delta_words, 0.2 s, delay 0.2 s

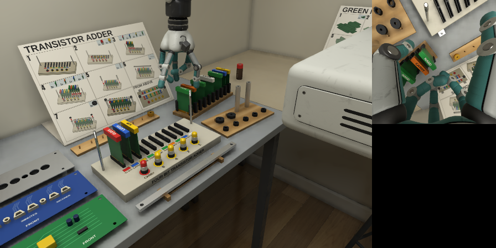R -38 313 826, -5 100 -7, -76 0 65, 61, tips 0 -74 147, 111 -36 130, 12 17 146, -12 16 147, 16 5 117. Base. Camera 441, -2 50 86, 100 4 0

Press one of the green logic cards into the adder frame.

R down 7 tipaway 0 open 1t500500500i501500499m500500500r500500500l500500499 B500500500
